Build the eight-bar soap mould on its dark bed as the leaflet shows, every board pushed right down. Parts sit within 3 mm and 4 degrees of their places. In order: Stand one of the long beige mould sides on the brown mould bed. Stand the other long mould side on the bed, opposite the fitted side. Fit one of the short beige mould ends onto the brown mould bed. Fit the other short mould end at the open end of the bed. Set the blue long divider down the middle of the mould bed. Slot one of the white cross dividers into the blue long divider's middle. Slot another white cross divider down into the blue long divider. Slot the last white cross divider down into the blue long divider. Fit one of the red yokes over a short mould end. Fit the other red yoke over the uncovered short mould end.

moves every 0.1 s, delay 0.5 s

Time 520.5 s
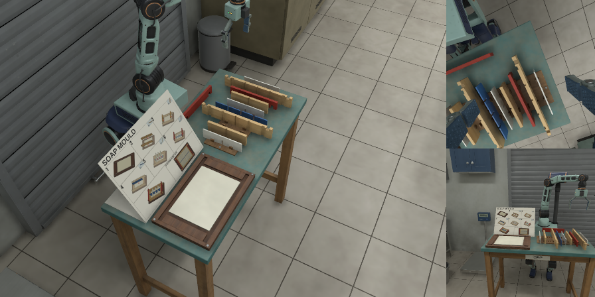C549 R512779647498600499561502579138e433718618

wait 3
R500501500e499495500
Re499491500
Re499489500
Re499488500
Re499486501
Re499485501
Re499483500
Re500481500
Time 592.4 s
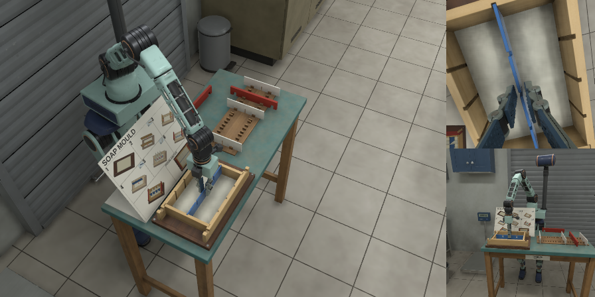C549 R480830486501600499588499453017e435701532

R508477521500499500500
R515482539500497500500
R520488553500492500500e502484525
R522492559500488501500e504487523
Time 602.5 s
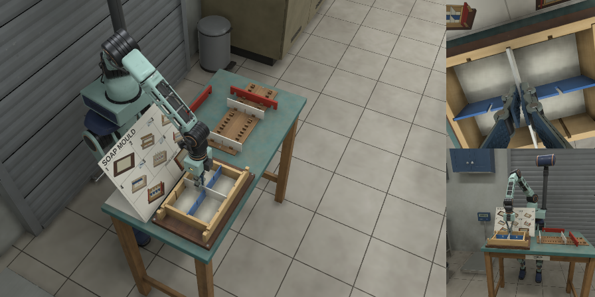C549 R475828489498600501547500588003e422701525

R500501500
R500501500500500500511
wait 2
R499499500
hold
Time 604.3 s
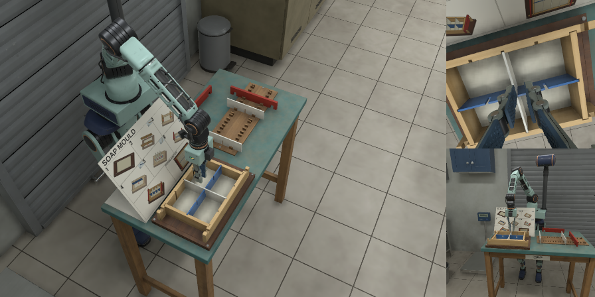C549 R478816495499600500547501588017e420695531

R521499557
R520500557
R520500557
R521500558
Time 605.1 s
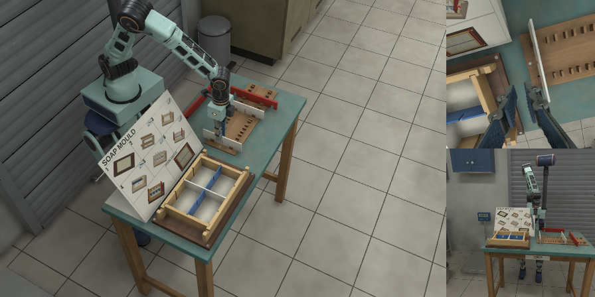C549 R496815544499600500547501588017e432687551

R520506556
R520509555
R517512548
R514514540
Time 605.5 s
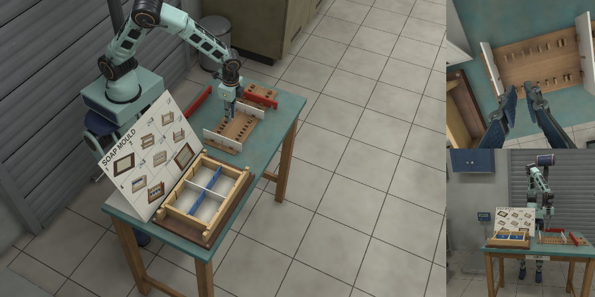C549 R506815569499600499547501588017e440688559

R509515524e516513507
R505514512
R502508504
hold
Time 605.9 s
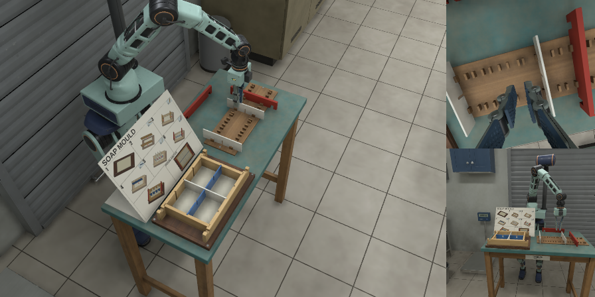C549 R515818594499600500547501588017e452693569

hold
R500500500
R500501500
R499506500
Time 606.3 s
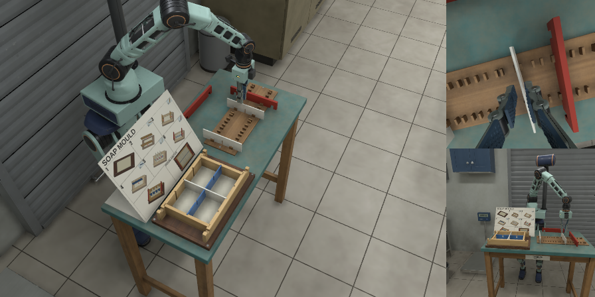C549 R519824603499600500547501588017e459699573

R498512500
R498516501499500500500
R499515501
R499512500
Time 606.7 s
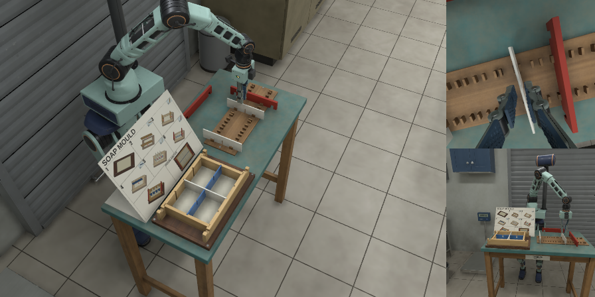C549 R519824603500600500547500588017e460699573

R500509500
R500506500
hold
R500501500
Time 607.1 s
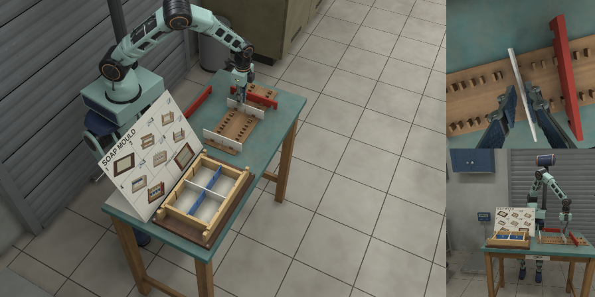C549 R519829604500600499547501588017e462701574

hold
R500500500500500500483
hold
hold
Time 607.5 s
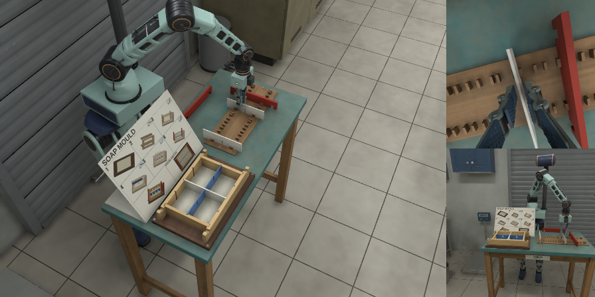C549 R519833604500600499547501588017e464703575

hold
hold
hold
hold
hold
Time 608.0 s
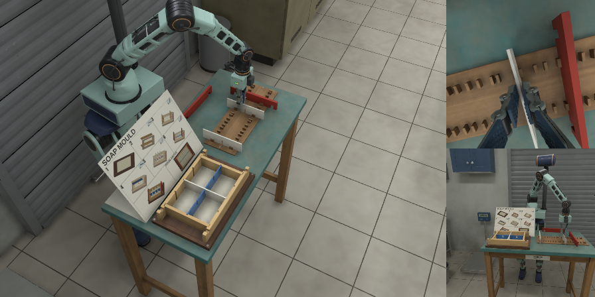C549 R519833604500600499547501588004e464703575

R500488500
R500475497
R496465486
R491463472
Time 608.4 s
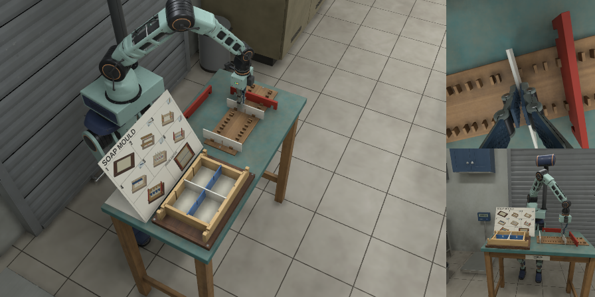C549 R519833604500600499547501588003e464703575

R486468457
R482476446
R480486440
R479493439e474491476
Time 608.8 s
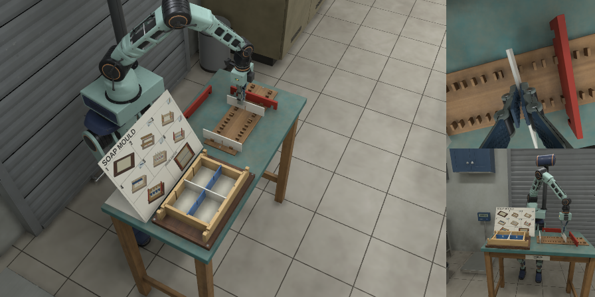C549 R518826603500600499547501588003e461700574

R480497439
R480499438
R479500437
R479501439500500500500
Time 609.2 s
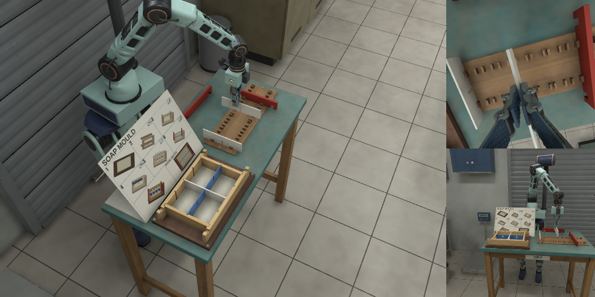C549 R511813582500600500547500588003e447690567

R480501439
R479501437
R479501438499500500500
R480501440
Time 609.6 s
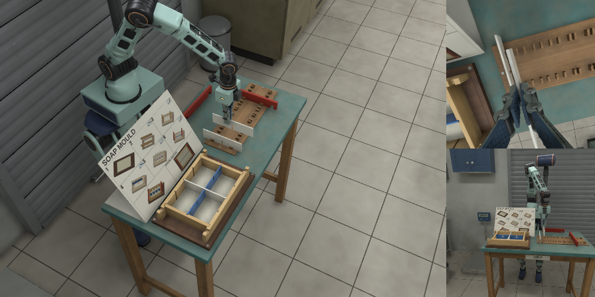C549 R501812555500600500547500588003e436687557

R482502446e488508477
R484504455
R489505468
R494506481
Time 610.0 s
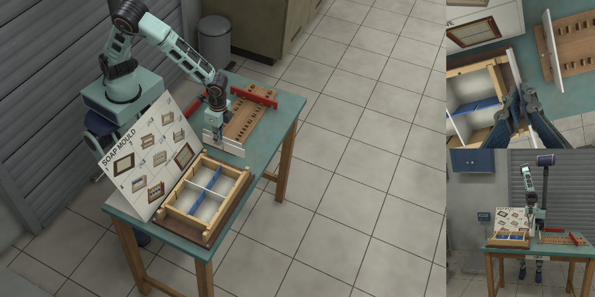C549 R492812528500600500547500588003e428687548

R498504492
hold
R500499500
hold
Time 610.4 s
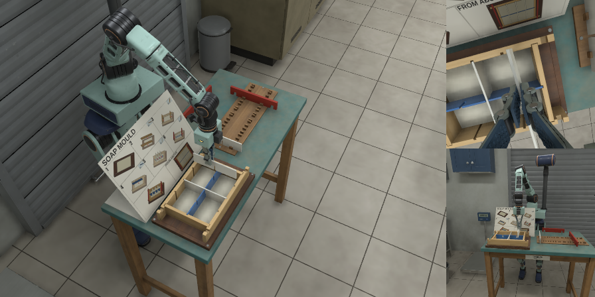C549 R484814506499600500547500588003e423691538

R500500500
R500503500
R500505500499500501500
R500505500
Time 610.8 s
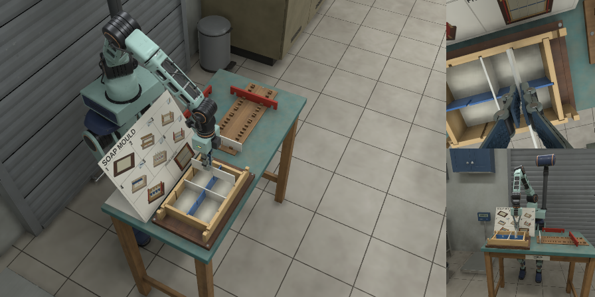C549 R483815503499600500547501588003e423692536

R500504501
R499505500
R500506500
R501509501
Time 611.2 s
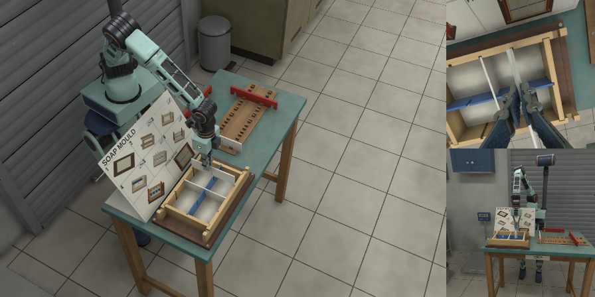C549 R483816503499600499547501588003e423692536

R500511500
R500511500
R500509500
R500508500
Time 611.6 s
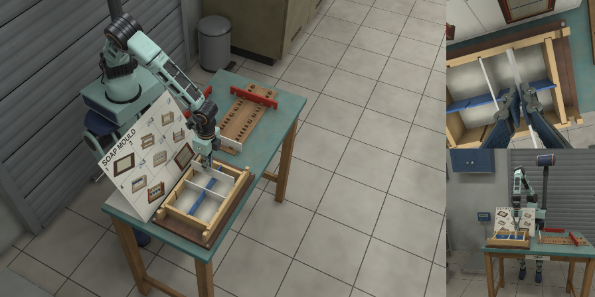C549 R482818503498600499547502588003e424693535

R500508500
R500510500
R500513500
R500513500
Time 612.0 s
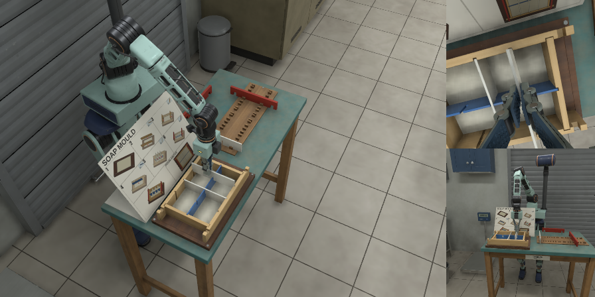C549 R483822503498600499547502588003e426695534

R500511500
hold
R500502500
hold
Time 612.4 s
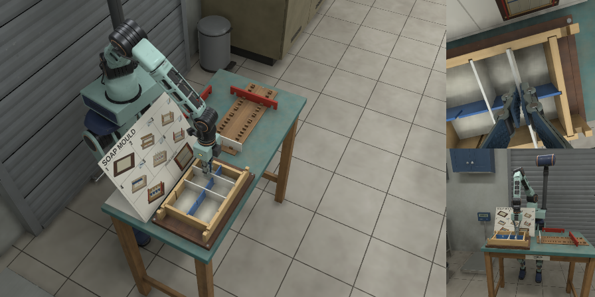C549 R483827503498600499547502588003e427697532

hold
R500501500
R500501500500501500511
hold
R500500500500500500500
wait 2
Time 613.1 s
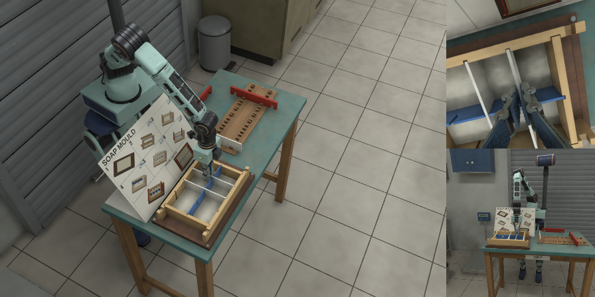C549 R483830503498600499547502588003e429699531

hold
R500489500
R500478501
R501470509
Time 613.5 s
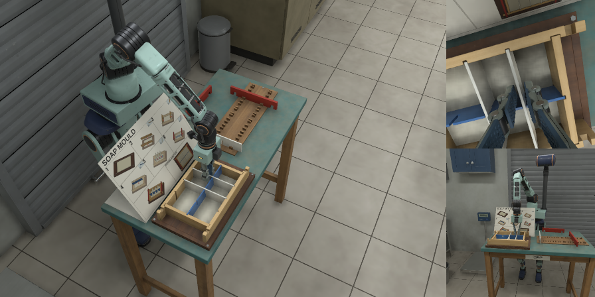C549 R483830503498600499547502588017e429699531

R504469521
R507477538
R509488552501500500500e500486523
R510495559e503488522
R509499558
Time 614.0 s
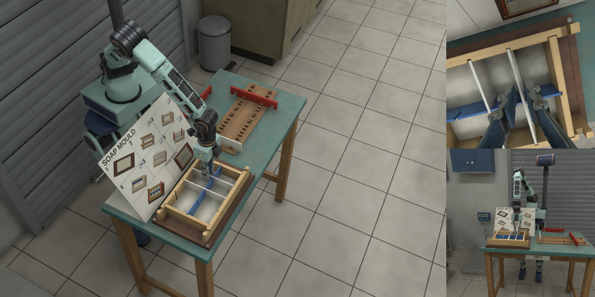C549 R483825503498600499547502588017e427696533

R510503560501500500500
R510507557
R508512550
R506516541502500499500
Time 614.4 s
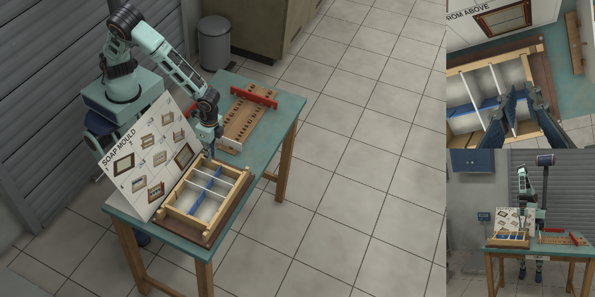C549 R486816519499600499547502588017e425688543

R504517526
R502515512501500500500
R501509504
hold
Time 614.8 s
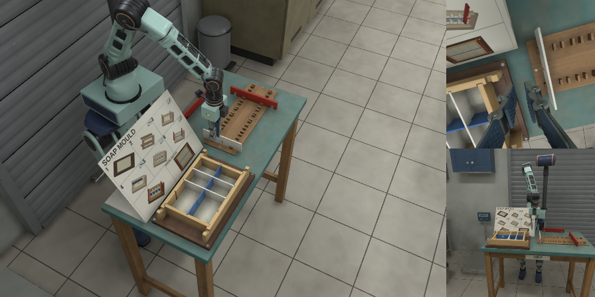C549 R490817544499600499548501588017e430685553

hold
R499506500
R499513501
R499516501
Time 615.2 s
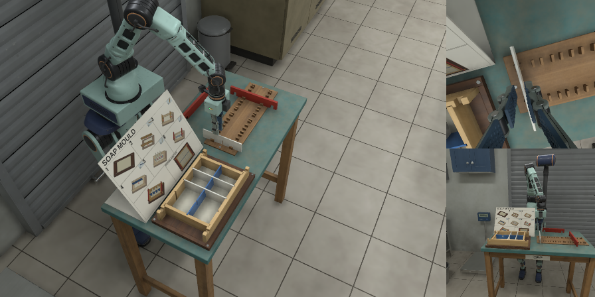C549 R492824556500600500548500588017e437687555

R499515501499500500500
R499512500
R500509500
R500505500
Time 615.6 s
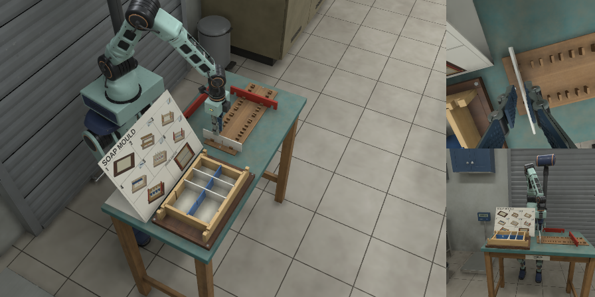C549 R492825557500600500548500588017e438688555

R500502500
R499501500
R500501500500500500483
R500500500
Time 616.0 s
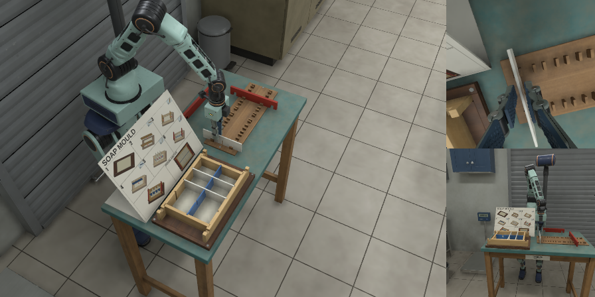C549 R492832557500600500548501588017e442691554

hold
hold
hold
hold
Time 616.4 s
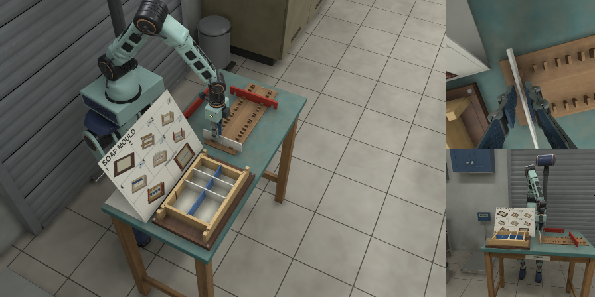C549 R492833557500600499548501588017e443692554

hold
hold
R500489500
R500477498e482490500
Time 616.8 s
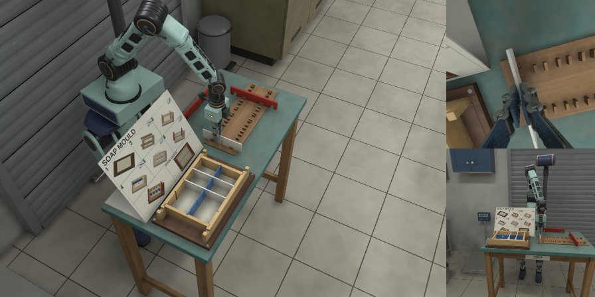C549 R492833557500600499548501588004e443692554

R496467488
R493463475
R490466461
R487474450
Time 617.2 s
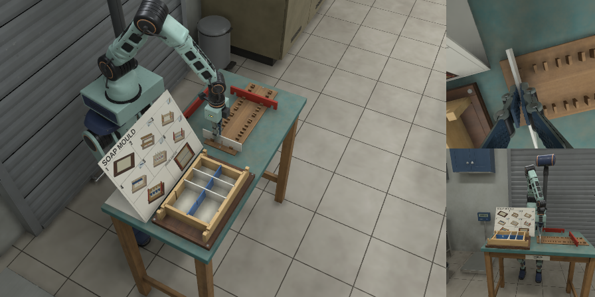C549 R492833557500600500548501588003e443692554

R485483443
R484491441
R483496441
R483499441
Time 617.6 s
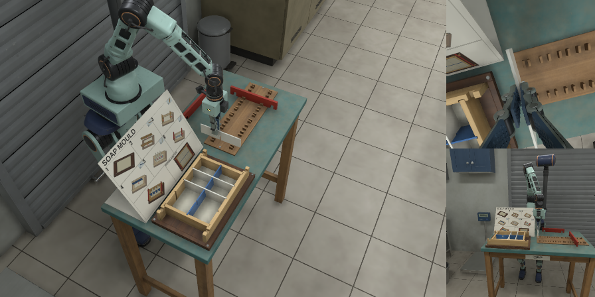C549 R490818550500600499548501588003e432686555

R483501440
R483502441
R483501441e489514473
R484502443499500499500
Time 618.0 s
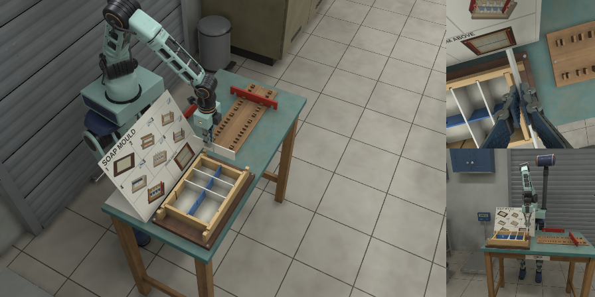C549 R483812525499600501548500588003e422684549

R485503449
R488504458
R492505470
R495506483
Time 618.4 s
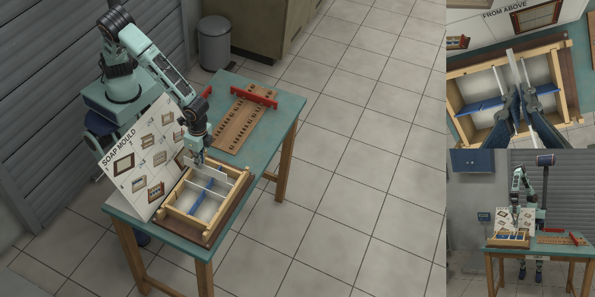C549 R475812499499600501547500588003e418689539

R498503493
hold
R500500500
R500500500
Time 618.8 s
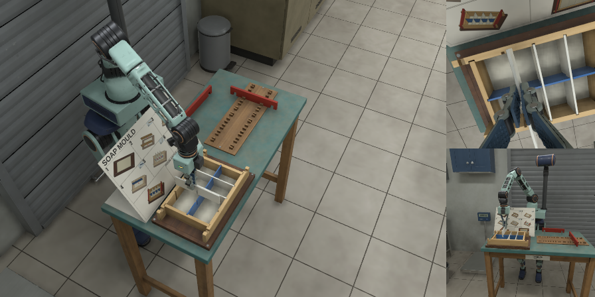C549 R468813478500600501547500588003e415696528

hold
R499503501500500501500
R498507501499500502500
R499507501
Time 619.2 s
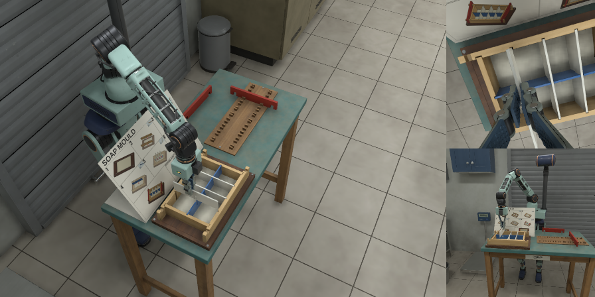C549 R468814475500600500547500588003e415698526

R500505501
R500504500
R500506500
R500509500
R500511501
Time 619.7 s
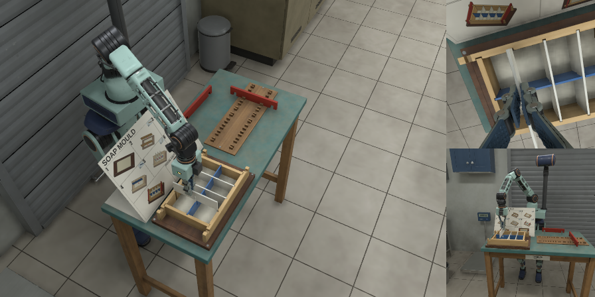C549 R467816475498600499547502588003e415698526

R500511500
R500509500
R500508500
R499509500
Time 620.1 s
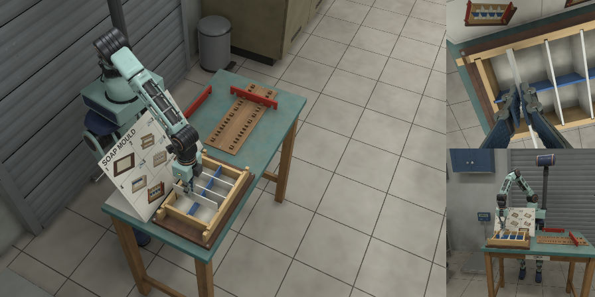C549 R467818476498600499547502588003e416699525

R500511500
R500515500
R500513501
R499510501
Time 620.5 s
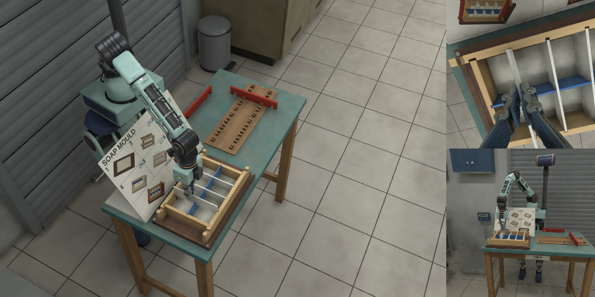C549 R467823476498600499547502588003e417701523

R499506501
hold
hold
R499501500
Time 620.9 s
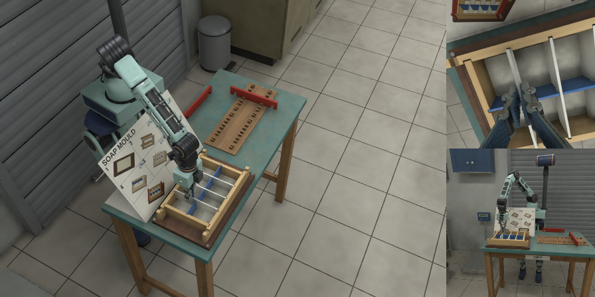C549 R467828475498600499547502588003e418703522

R499501500501500500511
hold
hold
R500499500
hold
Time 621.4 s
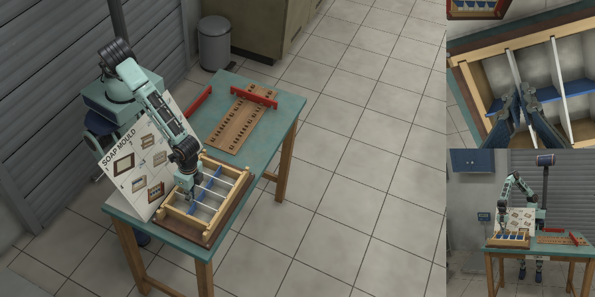C549 R467830476498600499547502588003e419704521

hold
hold
R500488500
R501476501
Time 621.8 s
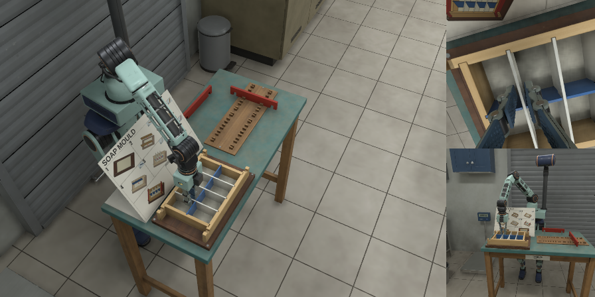C549 R467830476498600499547501588017e419705520

R504468509
R508467521500499500508
R514474538500494500500e498479523
R519484552500489500500e502481524
R520492557500485501500e505484523
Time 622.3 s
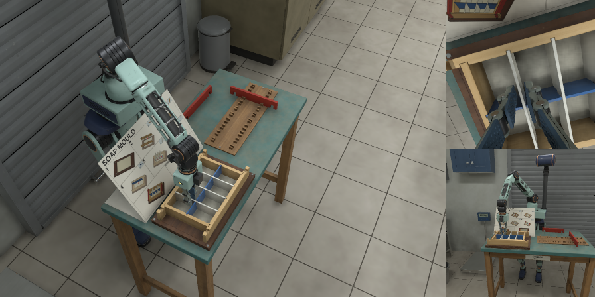C549 R467828476498600499547501588017e418704521

R519496558500483501500
R517498559501480500500
R514499560501478499500
R511499561501477499500
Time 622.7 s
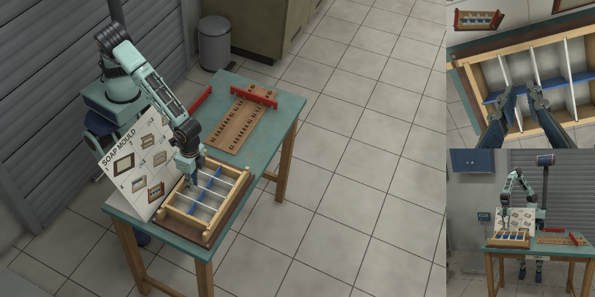C549 R471815485499600499544502590024e417695530

R508499561501476500500
R504499561501476500500
R500500561502476500500
R496500561502475500500
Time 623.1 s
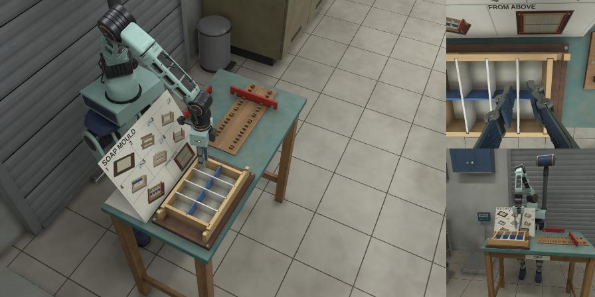C549 R479813511498600498519502598025e419688540

R493499560501475500500
R489499560501476500500e497493516
R485500559501477500500
R482503558502477500500
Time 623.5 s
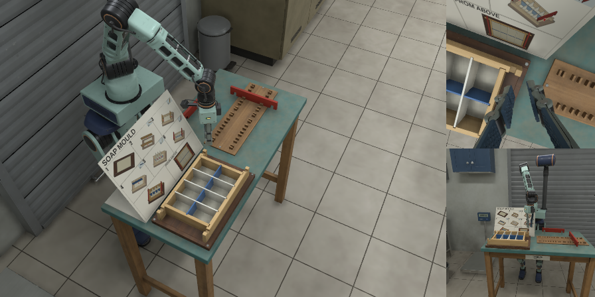C549 R483813538500600498483502599025e421683550

R480505559502478500500
R478509558501481500500
R477514554501483501500
R479520547502486501500
